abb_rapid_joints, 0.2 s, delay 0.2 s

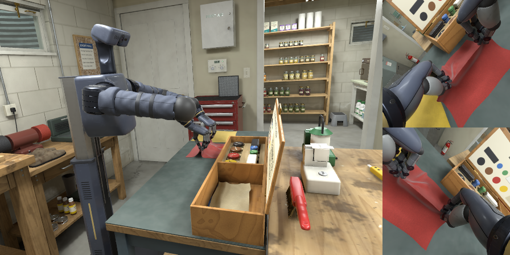R joints 82 12 -103 111 -139 93 -70, 463 30 33, 2 -1 -100, 99 -11 3, 0, tips 15 34 124, 21 47 124, 5 49 125, -13 47 122, -27 49 109. L joints 61 60 -77 116 58 -49 23, 504 184 29, 2 -2 -100, -80 60 -2, 0, tips 16 -43 124, 22 -53 127, 3 -48 126, -12 -47 122, -28 -49 110. Torso joints 714. Base. Camera 431 -1129 432, -2 97 -25, 100 0 -7
T_ROB_R: MoveAbsJ [81.9,11.9,-102.6,111.1,-139.0,92.8,-70.4], vmax, fine, tool0;
T_ROB_R: g_MoveTo 0.0;
T_ROB_R: Set_thumb [15.4,33.9,124.1];
T_ROB_R: Set_index [21.1,46.6,124.4];
T_ROB_R: Set_middle [5.5,49.3,125.2];
T_ROB_R: Set_ring [-12.8,46.7,121.8];
T_ROB_R: Set_little [-27.4,49.2,108.8];
T_ROB_L: MoveAbsJ [61.4,60.2,-76.6,115.5,58.4,-49.2,23.0], vmax, fine, tool0;
T_ROB_L: g_MoveTo 0.0;
T_ROB_L: Set_thumb [16.0,-43.0,124.2];
T_ROB_L: Set_index [22.2,-53.5,126.6];
T_ROB_L: Set_middle [3.4,-48.2,125.9];
T_ROB_L: Set_ring [-12.5,-46.9,121.7];
T_ROB_L: Set_little [-28.0,-49.4,109.6];
Set_torso [714.4];
Set_base [0.0,0.0,0.0];

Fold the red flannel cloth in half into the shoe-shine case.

T_ROB_R: MoveAbsJ [83.0,12.0,-101.5,111.8,-137.6,93.7,-70.7], vmax, fine, tool0;
T_ROB_R: Set_thumb [19.1,69.3,107.1];
T_ROB_R: Set_index [18.3,28.2,115.3];
T_ROB_R: Set_middle [5.0,39.2,119.9];
T_ROB_R: Set_ring [-12.8,46.6,121.8];
T_ROB_R: Set_little [-27.1,49.4,109.7];
T_ROB_L: MoveAbsJ [62.7,60.5,-75.8,116.3,60.1,-50.8,22.7], vmax, fine, tool0;
T_ROB_L: g_MoveTo 0.1;
T_ROB_L: Set_thumb [19.6,-77.3,104.7];
T_ROB_L: Set_index [18.5,-29.2,115.2];
T_ROB_L: Set_middle [5.6,-36.7,119.6];
T_ROB_L: Set_ring [-12.5,-47.3,121.7];
T_ROB_L: Set_little [-27.9,-49.4,109.7];
Set_base [0.1,0.0,0.0];
